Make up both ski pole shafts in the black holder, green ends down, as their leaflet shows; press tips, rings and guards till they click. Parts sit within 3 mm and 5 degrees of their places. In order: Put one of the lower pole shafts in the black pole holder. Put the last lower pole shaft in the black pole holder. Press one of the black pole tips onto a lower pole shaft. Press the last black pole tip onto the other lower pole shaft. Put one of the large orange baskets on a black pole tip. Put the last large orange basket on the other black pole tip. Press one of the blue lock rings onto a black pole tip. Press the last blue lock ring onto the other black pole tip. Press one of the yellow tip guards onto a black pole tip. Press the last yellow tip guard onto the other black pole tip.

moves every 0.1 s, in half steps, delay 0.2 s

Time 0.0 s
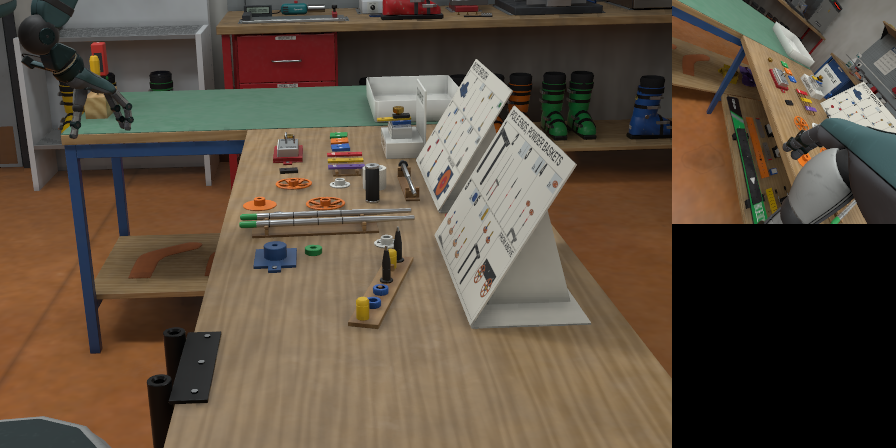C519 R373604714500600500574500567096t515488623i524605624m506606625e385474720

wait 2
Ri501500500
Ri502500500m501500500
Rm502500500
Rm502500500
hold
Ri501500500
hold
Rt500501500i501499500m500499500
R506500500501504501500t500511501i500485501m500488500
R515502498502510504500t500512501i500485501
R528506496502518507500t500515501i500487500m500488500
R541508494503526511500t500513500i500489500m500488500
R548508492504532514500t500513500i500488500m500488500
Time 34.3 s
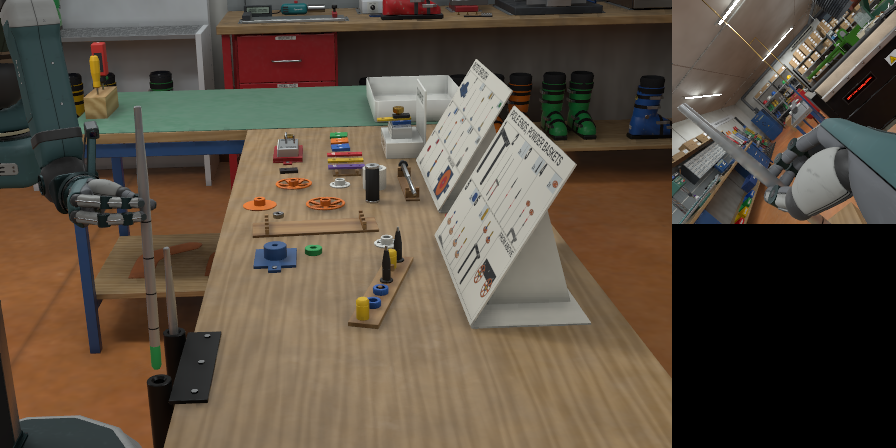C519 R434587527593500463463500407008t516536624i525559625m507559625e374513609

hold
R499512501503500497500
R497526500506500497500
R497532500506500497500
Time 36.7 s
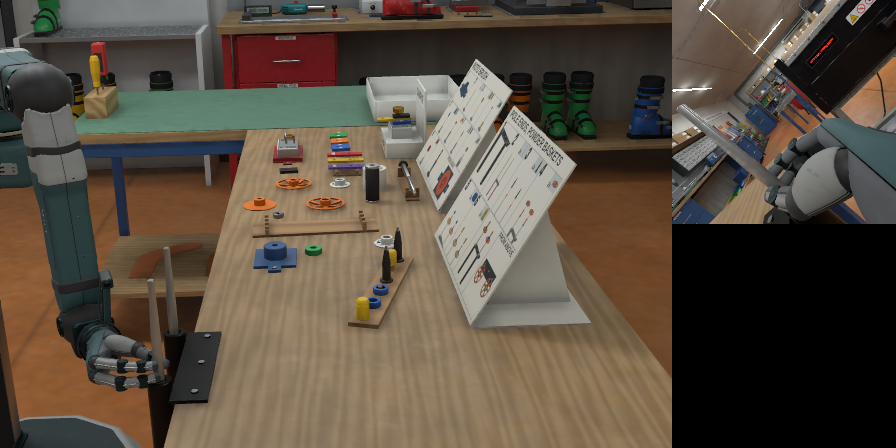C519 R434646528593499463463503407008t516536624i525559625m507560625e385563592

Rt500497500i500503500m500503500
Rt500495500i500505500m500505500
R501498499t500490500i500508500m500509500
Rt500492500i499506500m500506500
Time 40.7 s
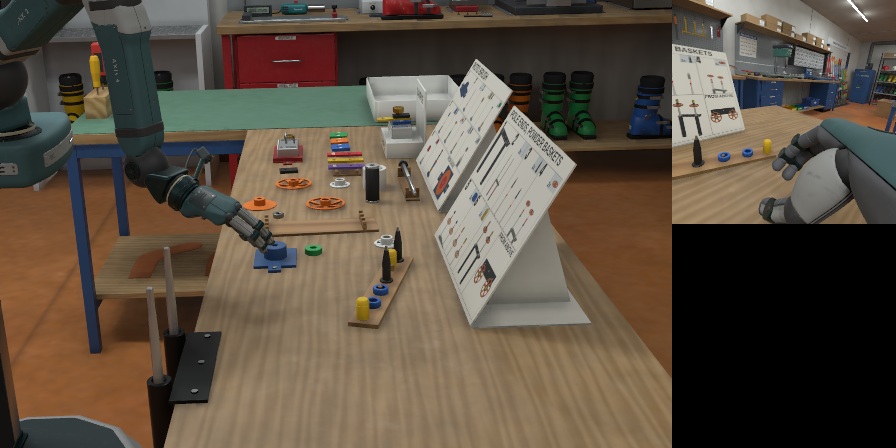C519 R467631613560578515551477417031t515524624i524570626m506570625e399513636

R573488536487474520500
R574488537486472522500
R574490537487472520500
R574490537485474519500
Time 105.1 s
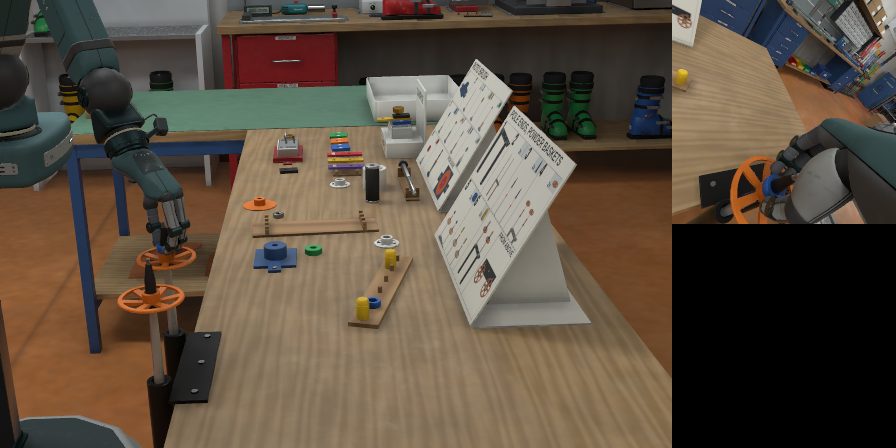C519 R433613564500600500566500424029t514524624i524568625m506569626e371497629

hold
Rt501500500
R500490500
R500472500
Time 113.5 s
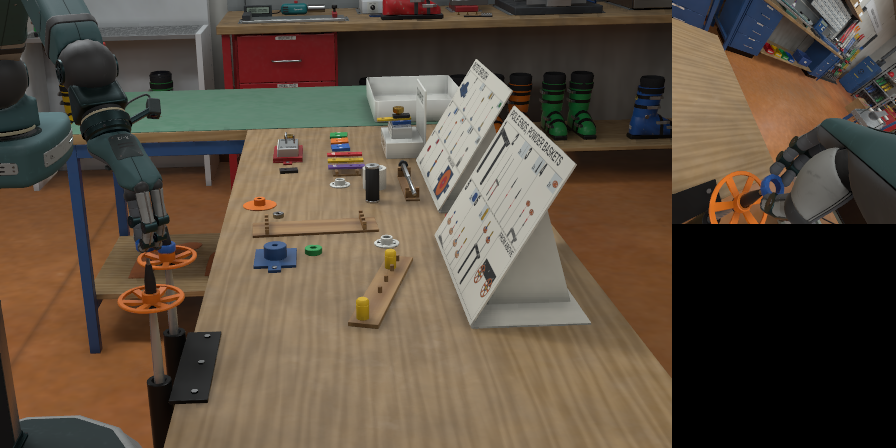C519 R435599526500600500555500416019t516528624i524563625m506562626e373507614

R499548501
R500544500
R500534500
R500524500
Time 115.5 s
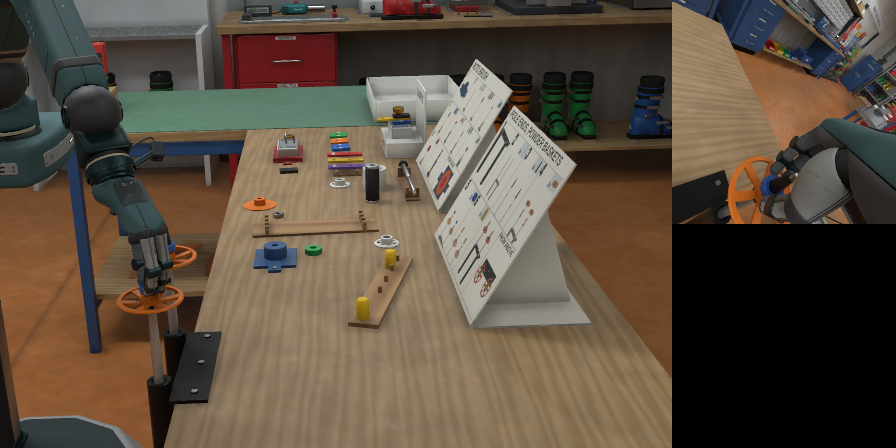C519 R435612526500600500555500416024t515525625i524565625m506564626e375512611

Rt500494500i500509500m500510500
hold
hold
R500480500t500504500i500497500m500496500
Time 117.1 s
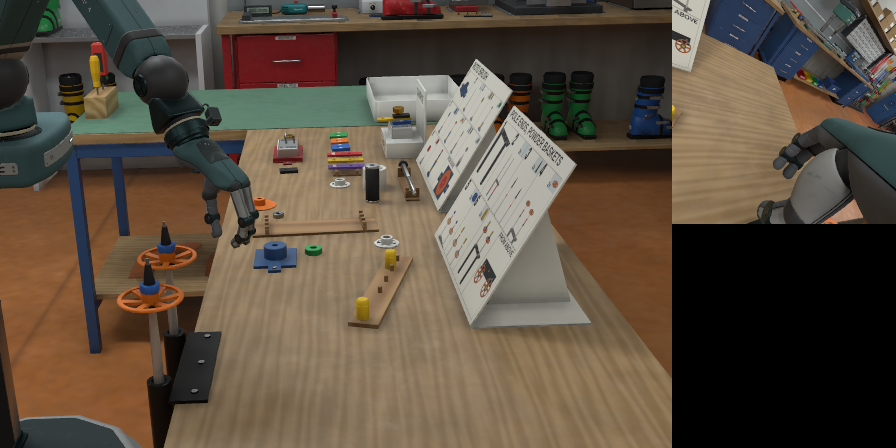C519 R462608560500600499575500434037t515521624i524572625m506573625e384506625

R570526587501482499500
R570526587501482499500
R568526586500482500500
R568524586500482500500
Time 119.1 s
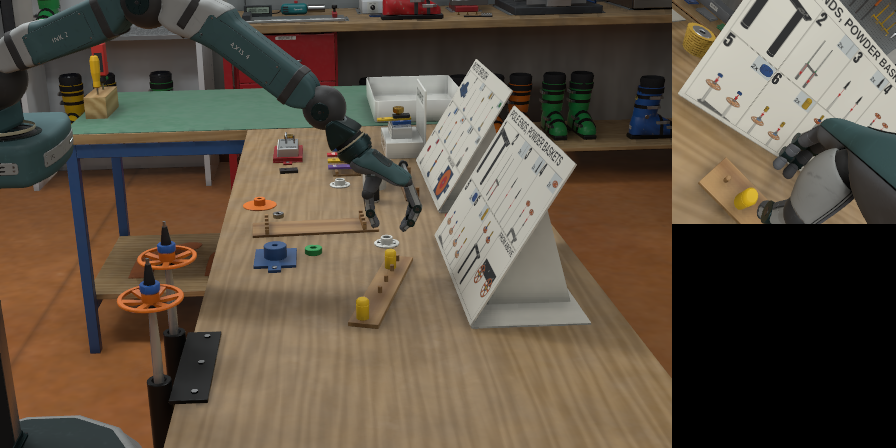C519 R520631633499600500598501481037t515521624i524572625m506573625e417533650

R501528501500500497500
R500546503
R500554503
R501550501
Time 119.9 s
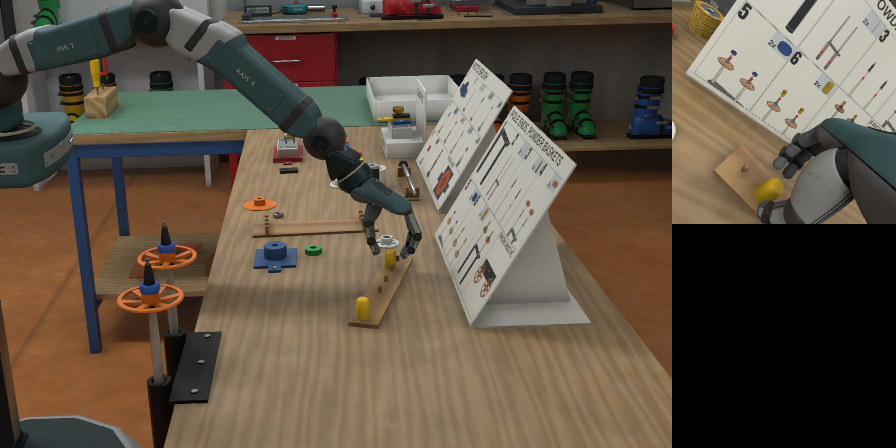C519 R520646634500600500598500481037t515521624i524572625m506573625e420542649

hold
hold
Rt500504500i500495500m500495500
hold
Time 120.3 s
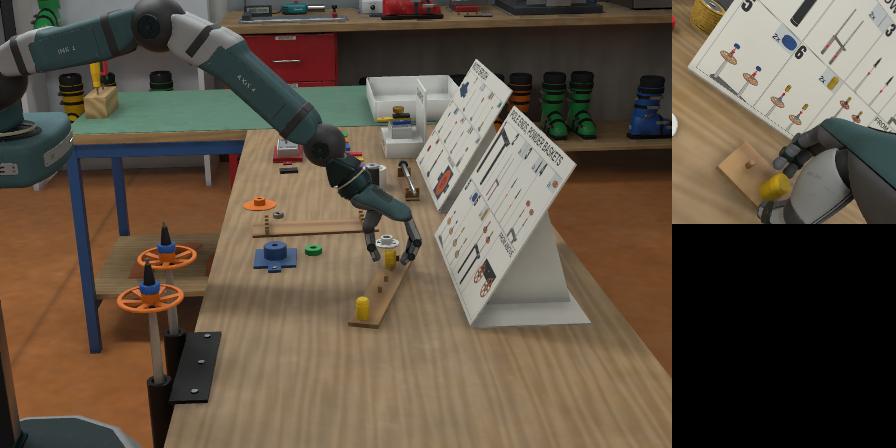C519 R521647634501600500598499481037t515521624i524572625m506573625e421543649

Ri500495500m500495500
Rt500503500i500495500m500495500
Rt500503500i500495500m500495500
Rt500503500i500495500m500495500
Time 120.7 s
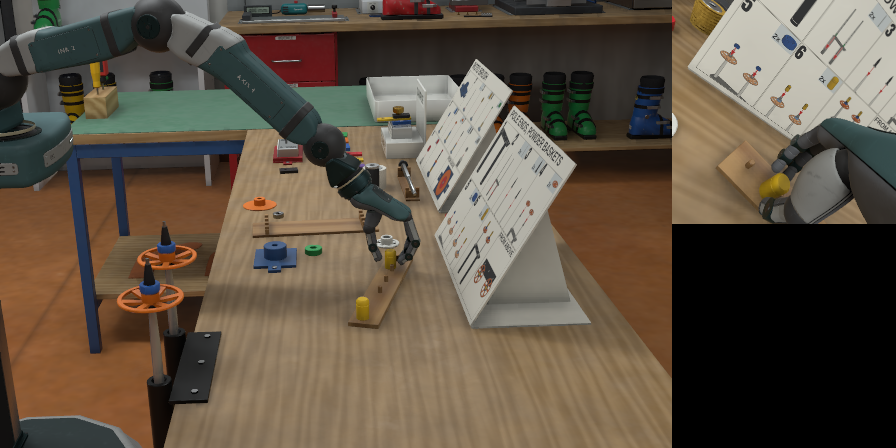C519 R520647634501600500598499481027t515525624i524567625m506567625e421543649

Rt500504500i500495500m500495500
Ri500495500m500495500
Rt500504500i500495500m500495500
Rt500499500i500495500m500495500
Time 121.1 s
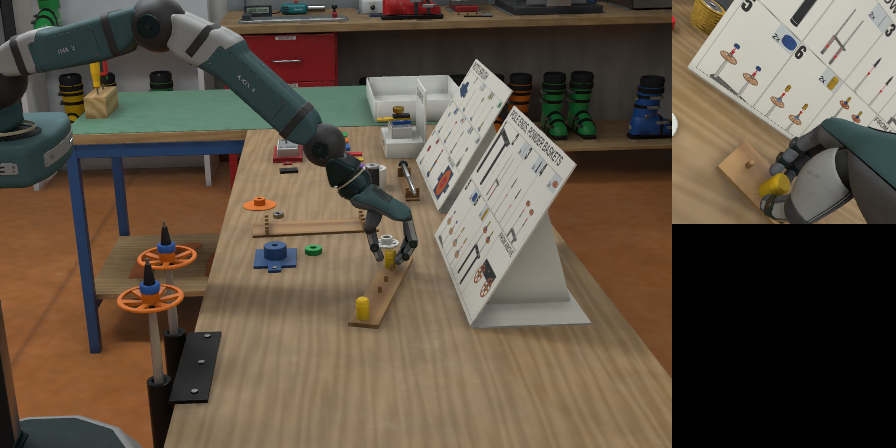C519 R521647634501600500598499481017t516528624i524561625m506561626e421543649

Rt500502499i499499499m500499499
Rt500507498i499498499m500498498
Rt501513497i499498499m500498498
Rm500496498
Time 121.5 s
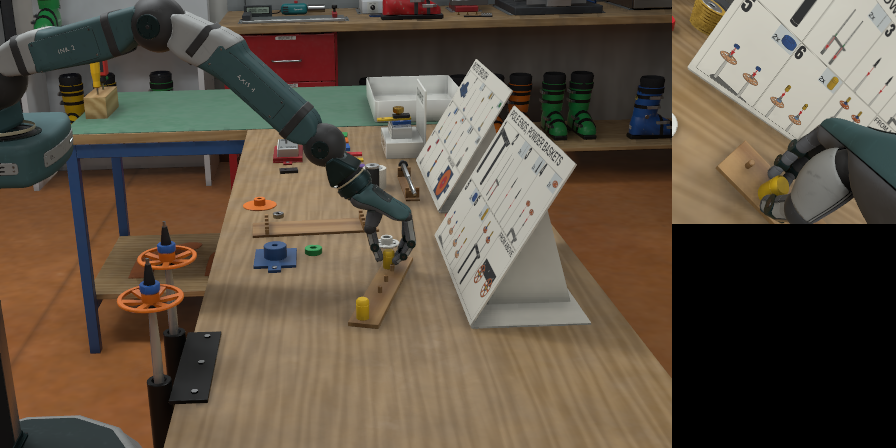C519 R521647634501600500598499481016t515528624i524559625m506559625e421543649

R500498500i499495498m500495498
R500484500t500509498i499494498
R497466497
R482448487500504500500
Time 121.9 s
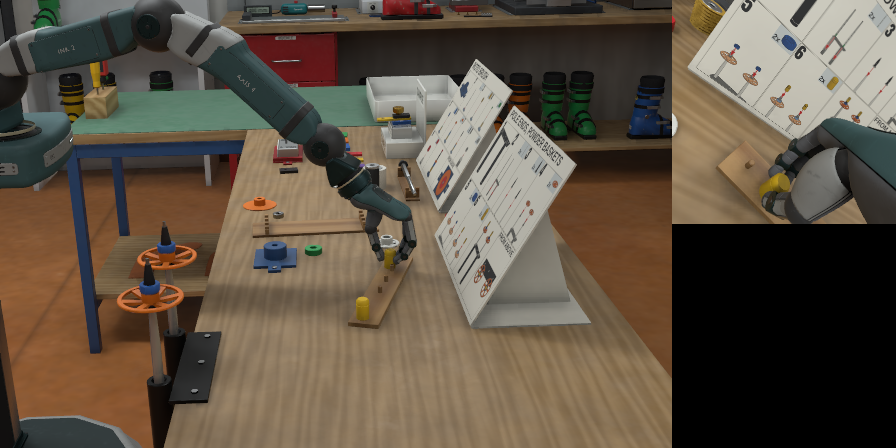C519 R521646634501600500598499481014t516530624i524559625m507559625e420543649

R466440475500506500500
R448442459500508500500
R435448447500512500500
R428452443501512501500
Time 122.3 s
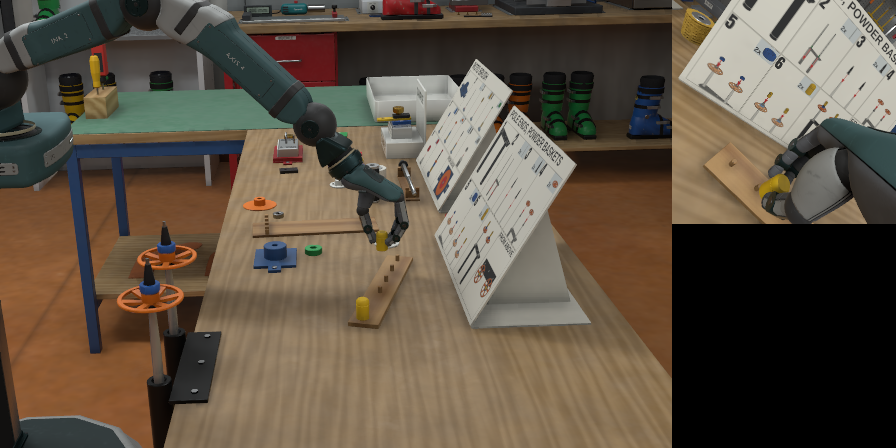C519 R514634629501600500597499477014t515530624i524558625m507559625e415530647

R425454440500512503500
R426456439499514501500
R425458437500514500500
R425458437501514501500
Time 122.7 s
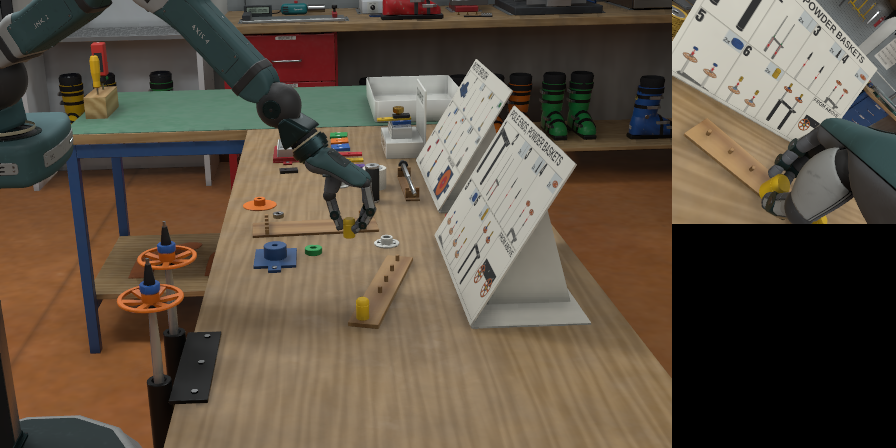C519 R498624616502600500595499468014t515530624i524558625m507559625e404516643

R423458439500514503500
R423458439500516503500
R425458437501516501500
R425458437500516500500
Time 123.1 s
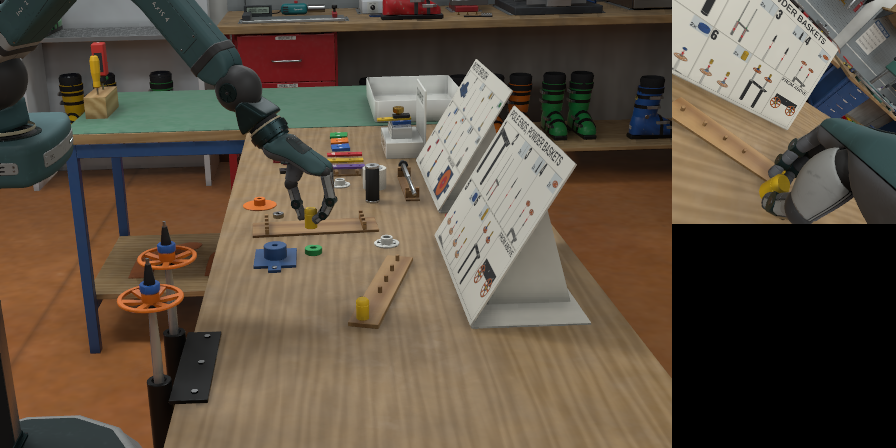C519 R482615604501600500591499458014t515530624i524558625m507559625e393505640

R423458436499516501500
R423458436500518503500
R423458436501518501500
R425460437500518500500t502510497
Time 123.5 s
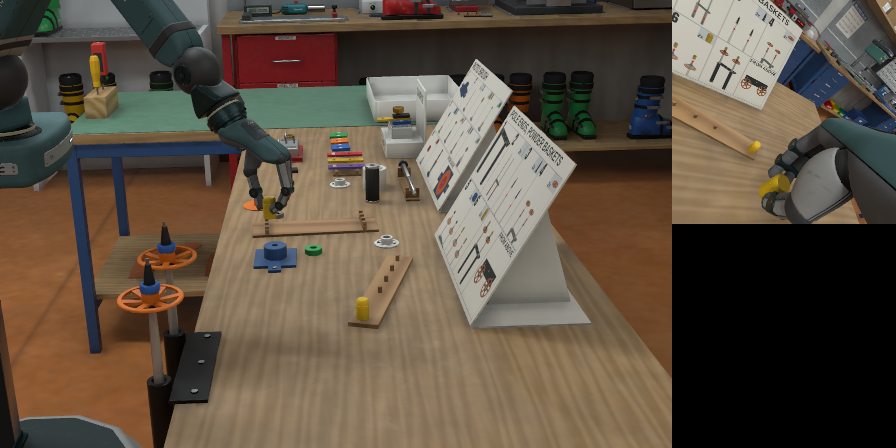C519 R466606591501600500584499447014t515530624i524558625m507559625e381498639

R423460436499518501500
R422460435500518503500
R420462433501520501500
R420468436500520500500
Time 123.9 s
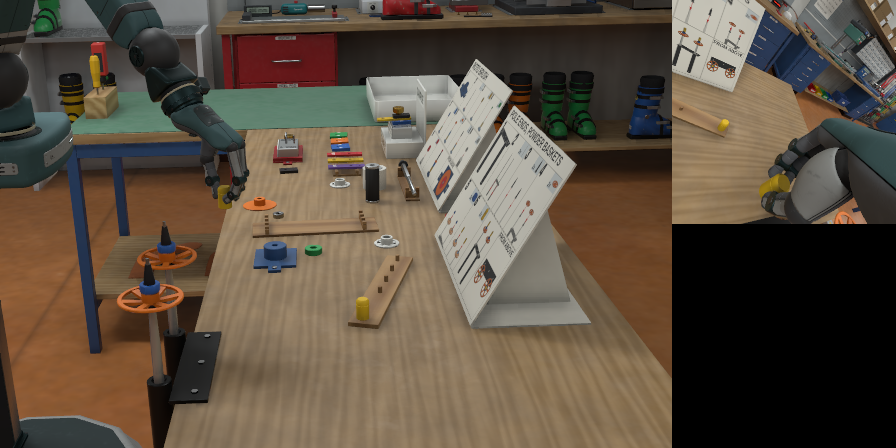C519 R448596576501600500575499434014t516530624i524559625m507559625e371493639

R425478440500518500500
R442494453499514501500
R465510471499508501500
R484510485500504500500
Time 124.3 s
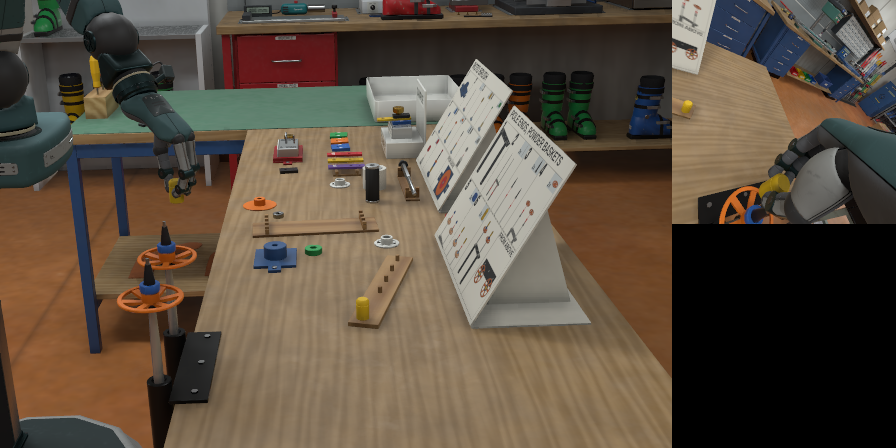C519 R436593566501600500567499426014t516530624i524559625m507559625e364490639

R493504493
hold
hold
R498514496503504500500
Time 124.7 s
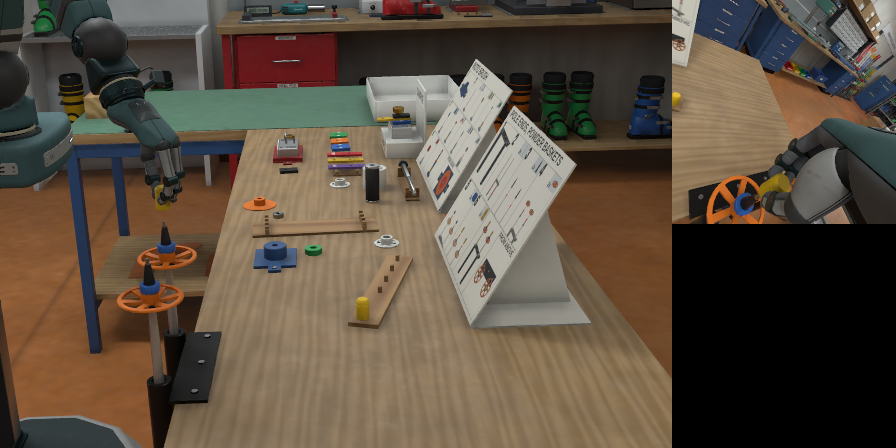C519 R434594564501600500566499425014t516530624i524559625m507559625e364491638

R498530496504506498500
R500542497
R500544497501502499500
R499536499
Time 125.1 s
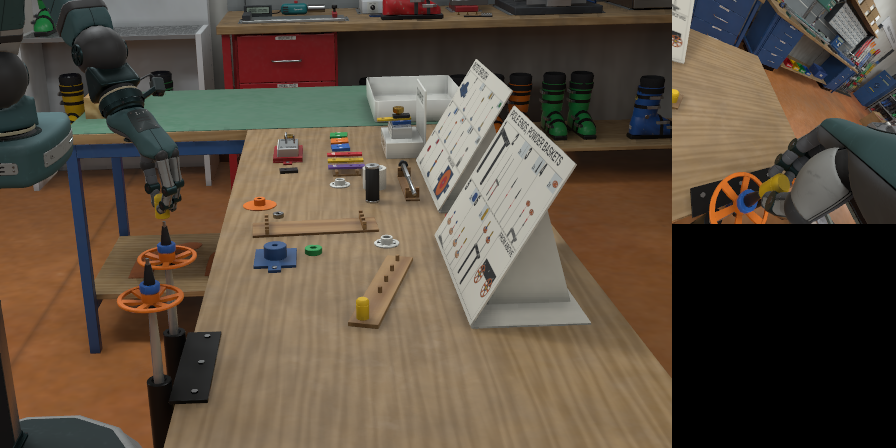C519 R433600564502600501564500423014t516530624i524559625m507559625e366492635

R500524500
R500518500
R500516500
R499510501
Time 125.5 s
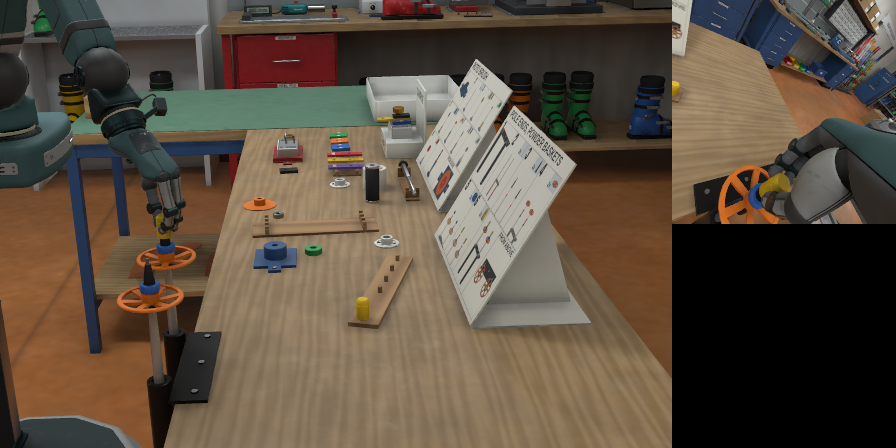C519 R433605564502600502563500422014t516530624i524559625m507559625e368494632

R499504501
R500496500
R500490500
R500490500t500510498
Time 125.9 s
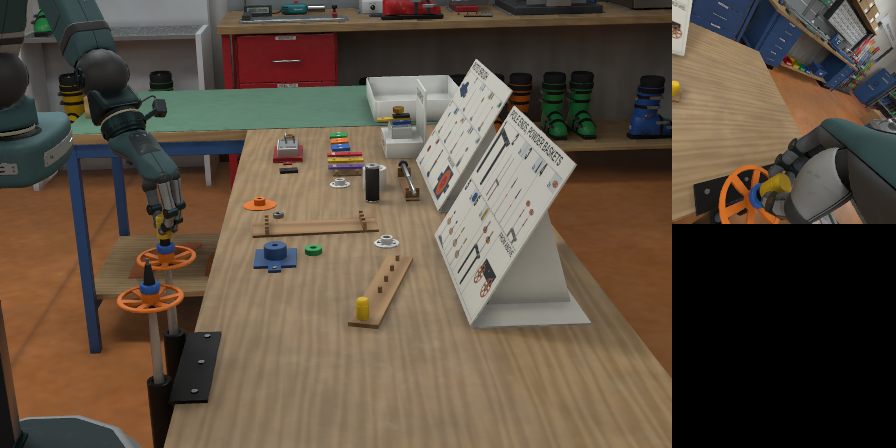C519 R433605564502600502563500422014t516530624i524559625m507559625e368494633

hold
hold
hold
R500504500t500507498i499496499m499497499
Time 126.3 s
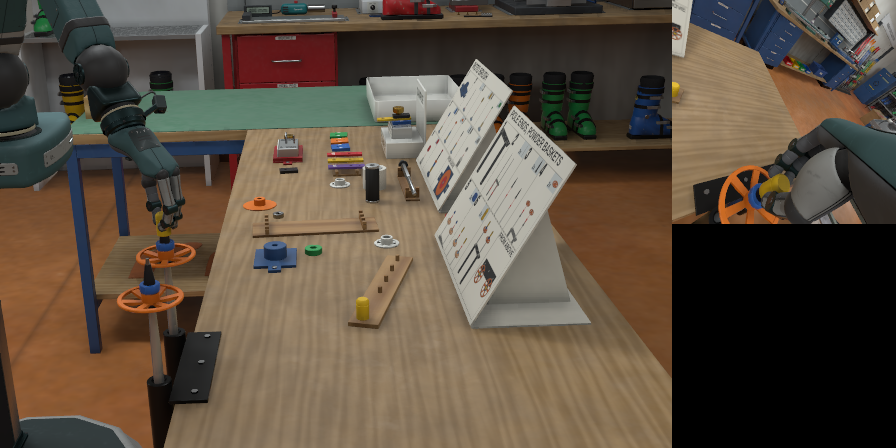C519 R433604564502600502563500422014t516530624i524559625m507559625e368494633

R500508500t500502500i500499500m500499500
R500506500t500499500i500501500m500501500
Rt500497500i500503500m501503500
Rt500495500i500505500m500505500
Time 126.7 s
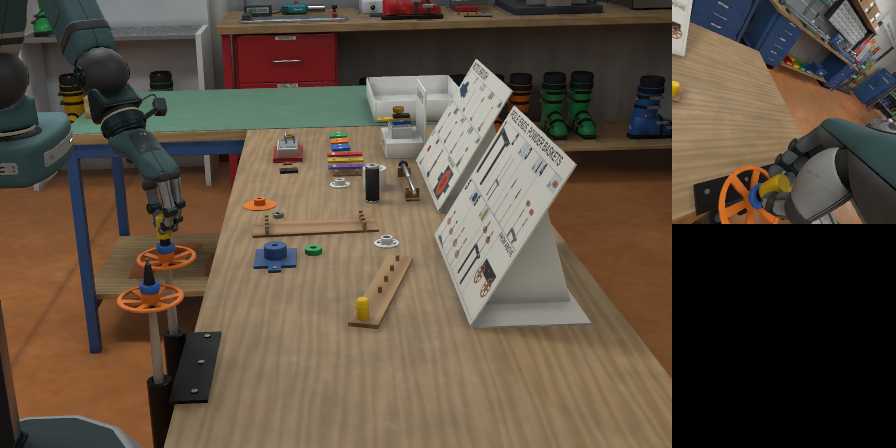C519 R433605564502600502563500422016t516528624i524560626m506560625e368494633

Rt500489500i501515500m500514500
Rt500492500i500512500m500512500
Rt500497500i500508500m500508500
hold
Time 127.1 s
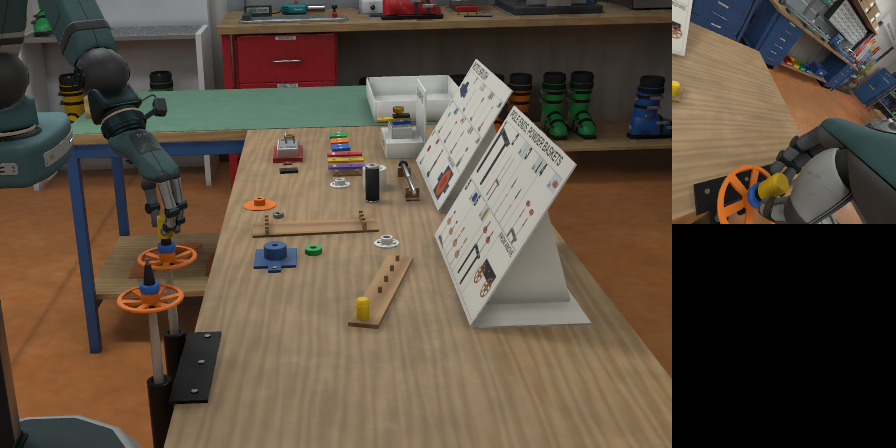C519 R433605564502600502563500422036t515520624i525571626m507571625e368494633

R500498500
R500482500
R504464501
R534458507500494500500
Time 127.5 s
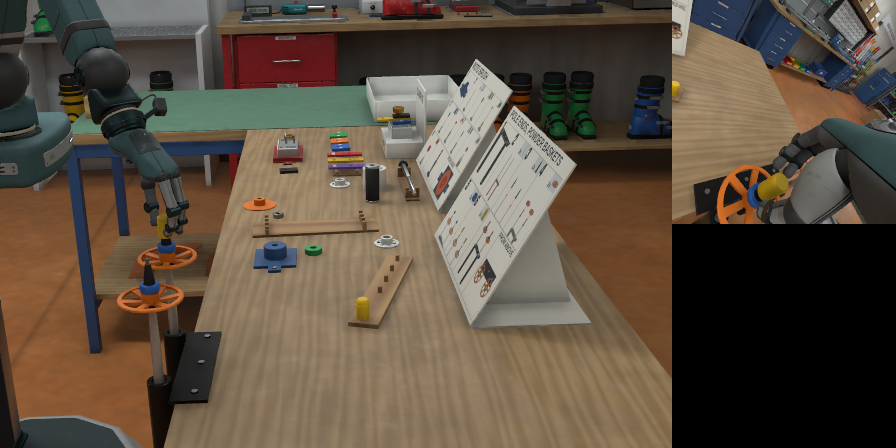C519 R433604564502600502563500422037t516521624i524573626m507573625e368493633

R570462515499486501500
R596478522499482501500
R605494524500480500500
R606512526500482500500
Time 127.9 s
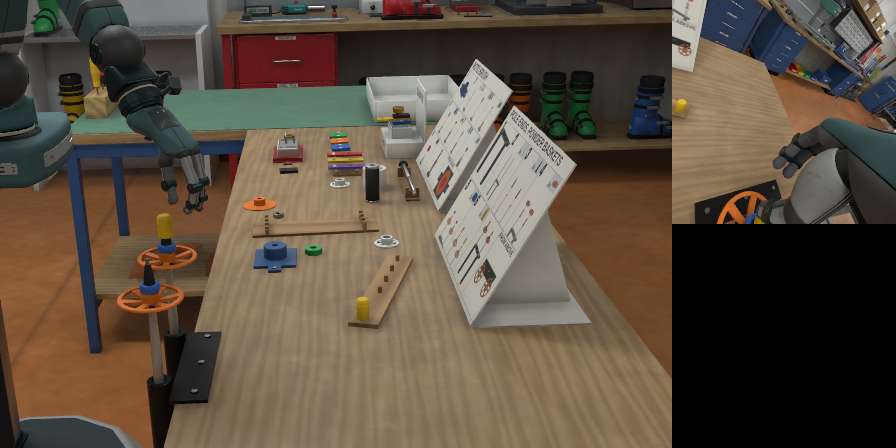C519 R446596566501600501570500428037t516521624i524573626m507573625e371494635

R606526526500482500500
R602540525500484500500
R599550525499484499500
R595558523499486499500
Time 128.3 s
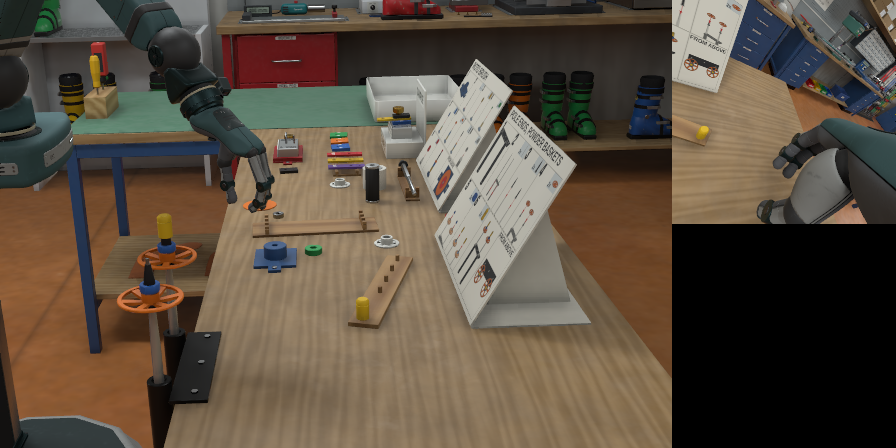C519 R471602572500600501579501439037t516521624i524573626m507573625e383502631

R592564524499488499500
R586568521499488499500
R585570520499488499500
R582570520499490499500
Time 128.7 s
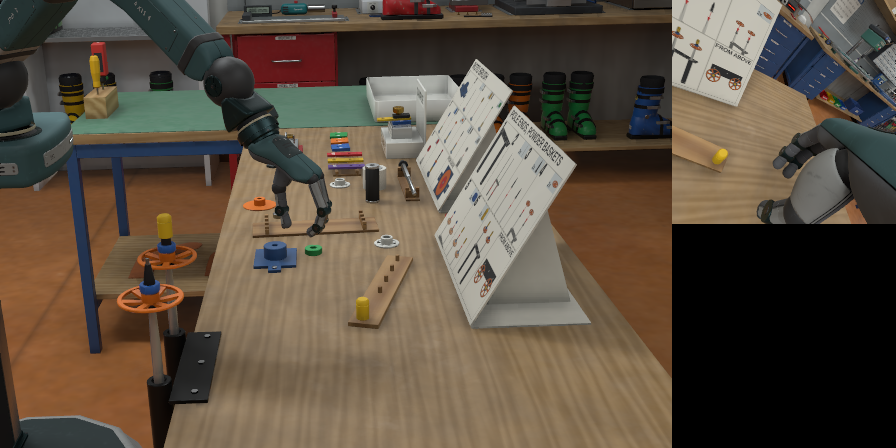C519 R490616576499600501585501447037t516521624i524573626m507573625e398516628

R577570519499490499500
R562558515499492499500
R542542511
R522522506500498497500
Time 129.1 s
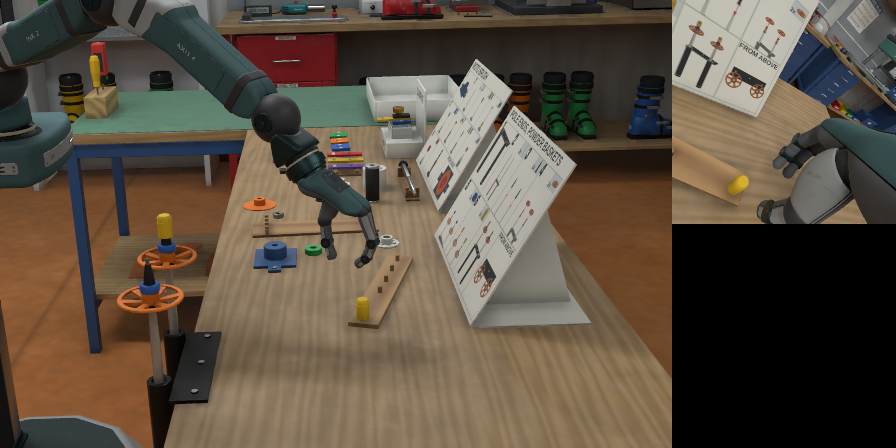C519 R503628580498600500588501453037t516521624i524573626m507573625e409533627

hold
hold
hold
R500512500
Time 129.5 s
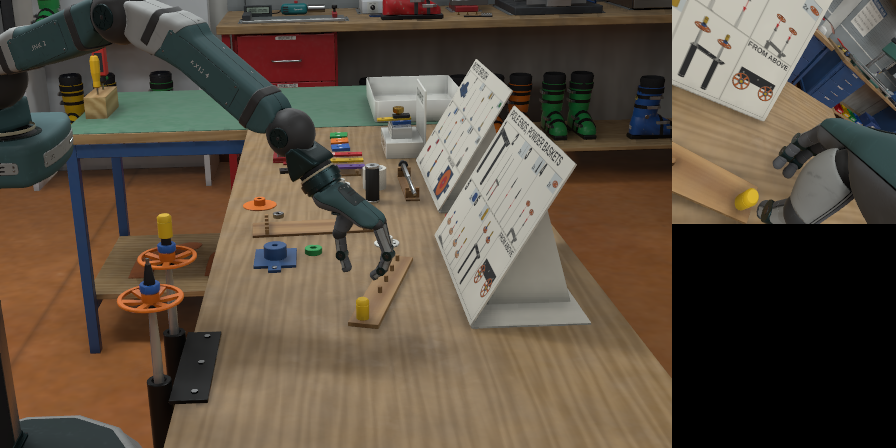C519 R506631580499600500588501453037t516521624i524573626m507573625e410537627

R501528501
R501544501
R500552500
R497552500
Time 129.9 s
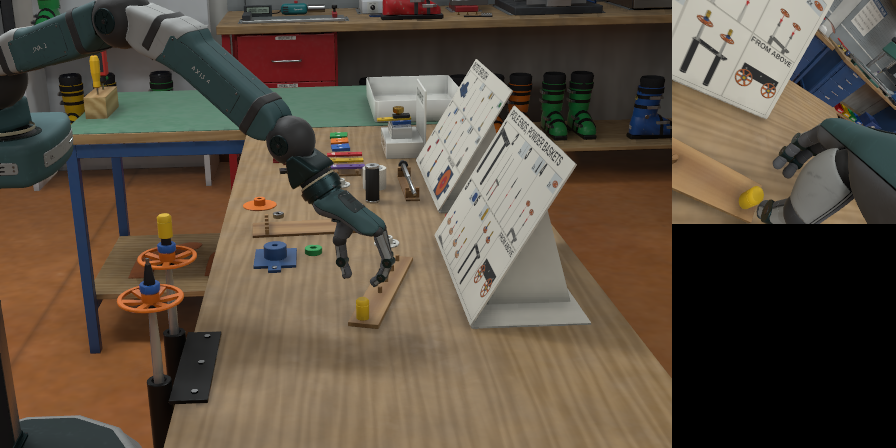C519 R506636581500600500588500453037t516521624i524573626m507573625e412540627

R500542500500500497500
R500530500
R500524500
R500512500500500500500
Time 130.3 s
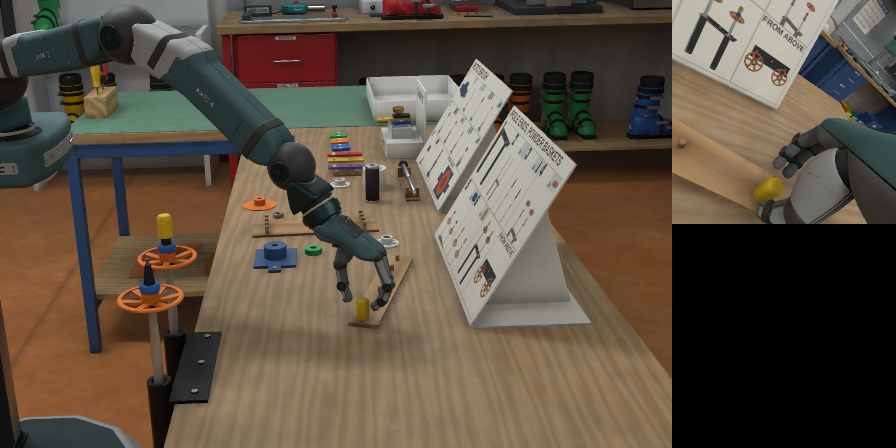C519 R506646581500600500588500453037t516521624i524573626m507573625e413546626

hold
hold
Rt500505500i500494500m500495500
hold
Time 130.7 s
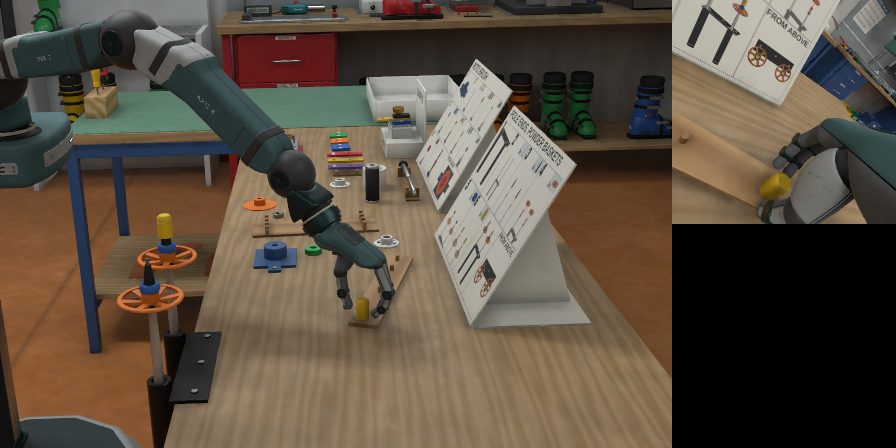C519 R506647581500600500588500453037t516521624i524573626m507573625e413547626

Rt500505500i499494500m500495500
Rt499504500i499493500m500495500
Rt499504500i500494500m500495500
Rt500504500i500494500m500495500
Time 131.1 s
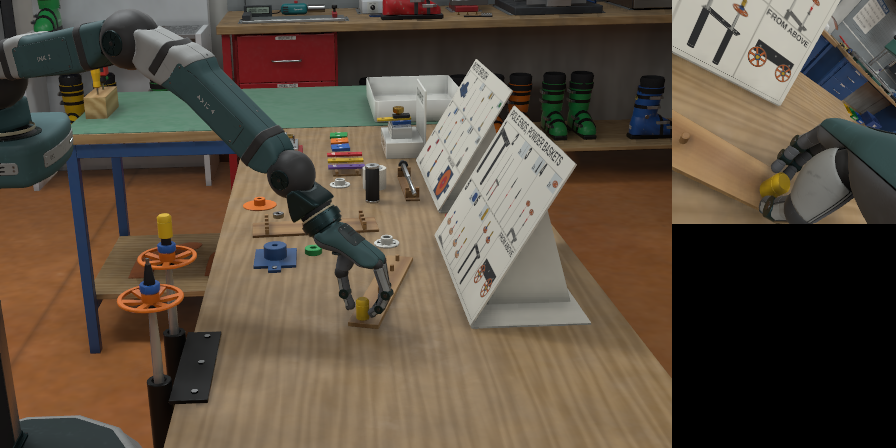C519 R506647581500600500588500453024t515527624i524565626m507566625e413547626

Rt500504500i500493500m500495500
Rt500504500i500493500m500495500
Rt500499500i500498499m500495500
Rm500494500
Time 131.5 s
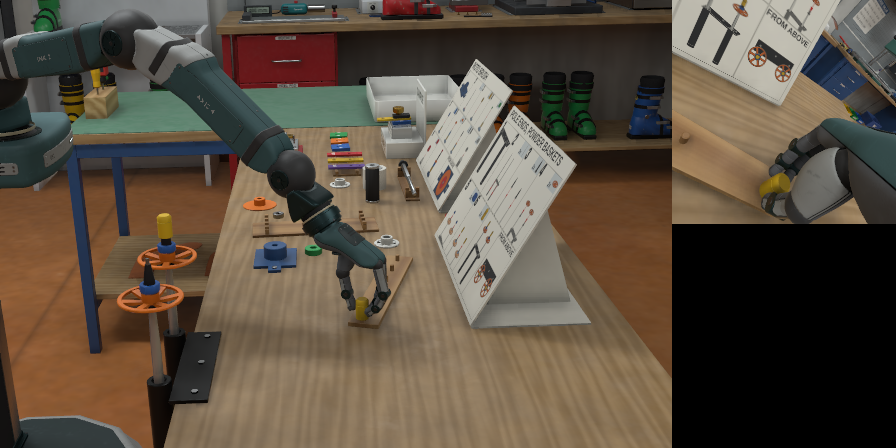C519 R506647581500600500588500453016t515529625i524559627m507561626e413547626

Rt501506499i499495499m500499499
Rt501511498i499493499m500499499
R500498500t501512497
R500484500i499493498m499497498
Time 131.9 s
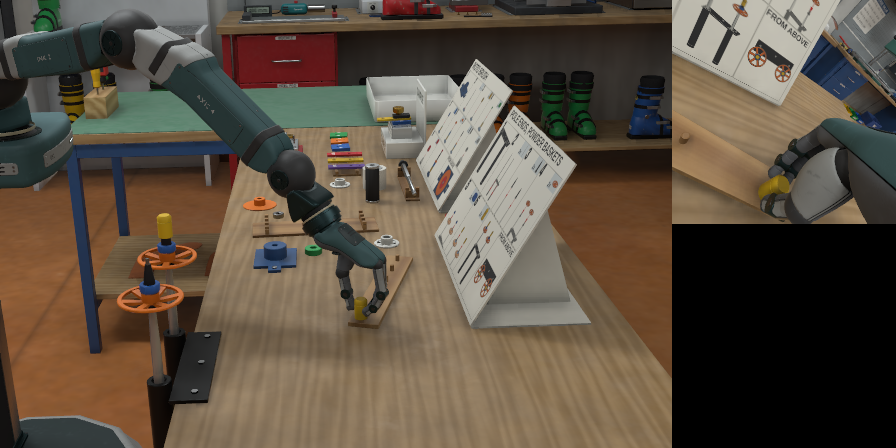C519 R506647581500600500588500453015t515529625i524558626m507559626e413547626

R497466497
R482446487500504500500
R465434473500506500500
R447434460500510500500
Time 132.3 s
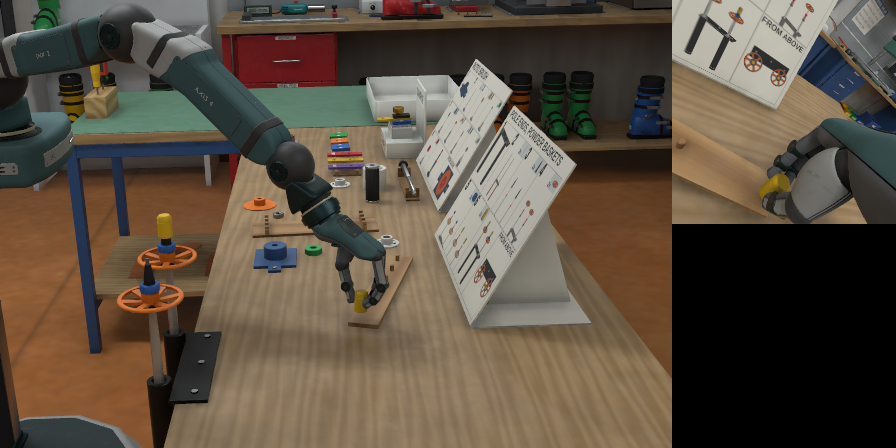C519 R505641580500600500588500452014t515530624i525558626m506559625e412541626

R435440452500512500500t502511497i498492497m500496499
R428444446501514501500
R426446444501514501500t502512497i498491497
R425446443499514501500
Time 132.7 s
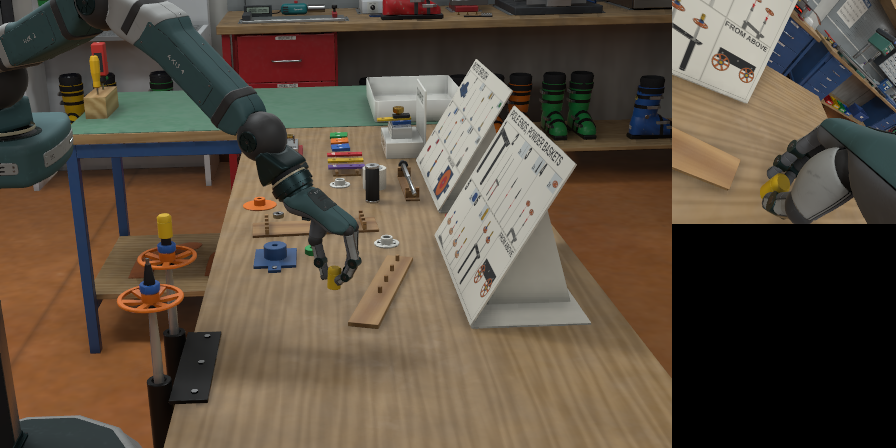C519 R492627570501600500583499445013t515530624i525557626m506559625e403527623

R423446442499514501500m500496498
R423448442501514501500
R425450443501516501500
R422450443501516501500
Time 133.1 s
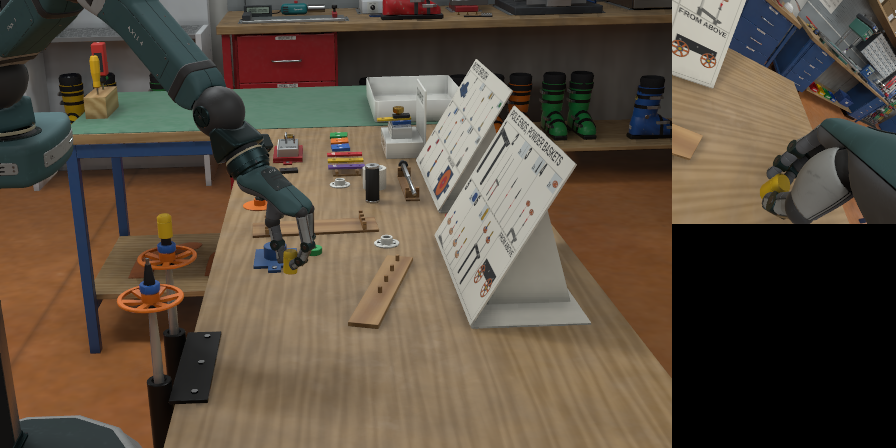C519 R476616558501600500577499436013t515530624i525557626m506559625e393517621

R422450440499514501500
R423450442499514501500
R423450442501516501500
R421450442501516501500
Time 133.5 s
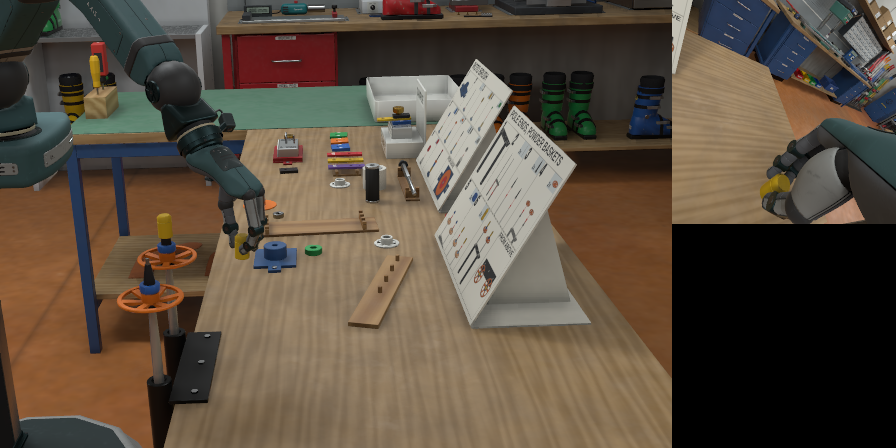C519 R460605546501600499569499428013t515530624i525557626m506559625e384510620

R421454442500516500500
R421460442500516500500
R425466443500516500500
R441486455500512500500
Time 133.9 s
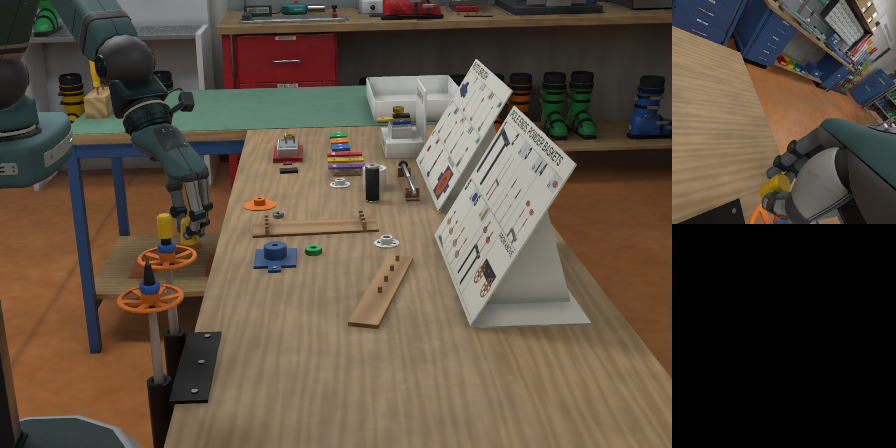C519 R443595533501600500560500420013t515530624i525557626m506559625e375505618

R463504472500506500500t503512497i497491497
R482510487
R493504496500500500500
R496500499500500500500
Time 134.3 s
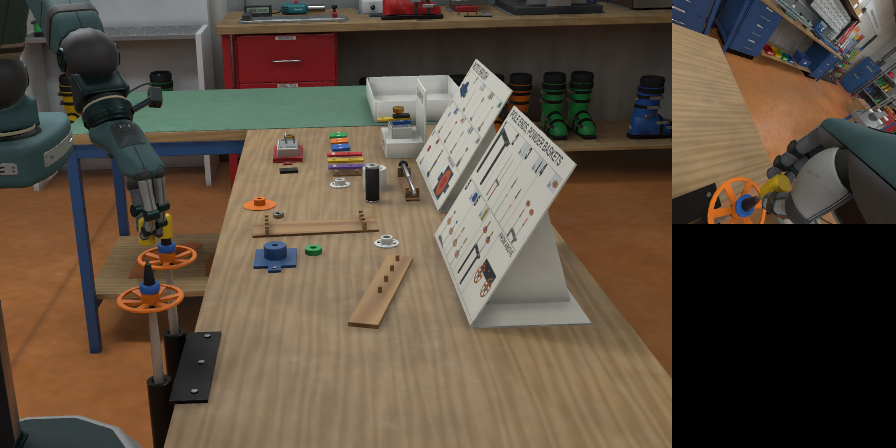C519 R435594527500600500555500416013t515530624i524557626m506559625e372505616

hold
hold
R499504499501506496500
R499508499503510494500t502512497i498490496m500497499
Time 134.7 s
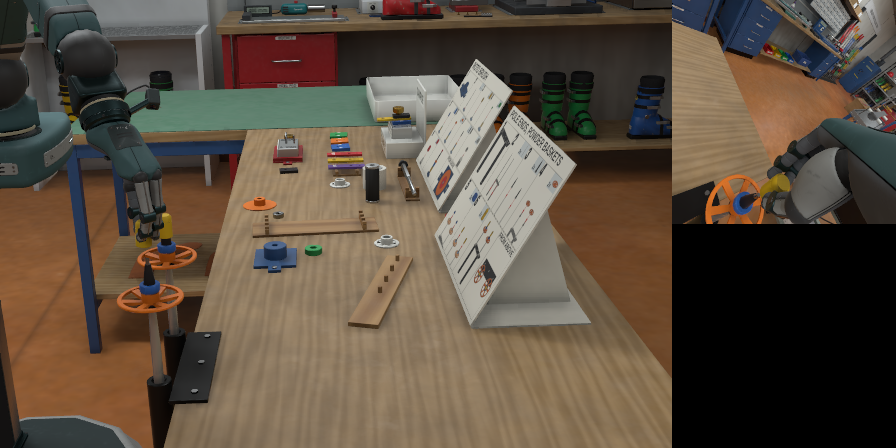C519 R435594527500600500555500416013t515530625i524557626m506559625e372505616

R499514499504516490500
R498522496505518488500
R499534499502514491500
R500542500501506496500
